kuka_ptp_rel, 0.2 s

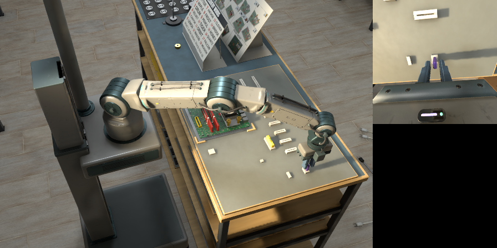R joints 36 68 16 46 -16 67 -112, 668 -349 55, 0 0 -100, 100 -2 0, 20. Torso joints 541. Base. Camera -25 -1017 1257, 20 63 -75, 95 -32 -1

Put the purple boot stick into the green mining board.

PTP_REL {A1 0.10, A2 0.10, A3 -0.04, A4 0.47, A5 -0.02, A6 -0.58, A7 0.02}
